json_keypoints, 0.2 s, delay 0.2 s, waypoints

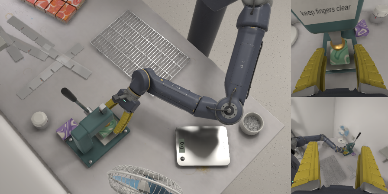R 406 -119 647, 31 91 -28, 95 -31 3, 110. L 728 280 54, 81 17 -56, 20 -98 0, 81. Camera 899 764 1488, -23 -32 -92, -85 52 3
{"right": {"points": [369.5, -228.5, 680.7, 344.6, -99.1, 644.9, 468.2, -139.6, 649.4]}, "left": {"points": [630.7, 260.3, 122.0, 738.0, 231.0, 54.3, 717.5, 330.0, 54.5]}}

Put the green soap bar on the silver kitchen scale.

{"right": {"points": [369.6, -228.8, 680.7, 344.6, -99.4, 645.0, 468.2, -139.8, 649.4]}, "left": {"points": [635.5, 261.7, 120.1, 736.6, 263.9, 53.1, 729.5, 299.1, 53.1]}}
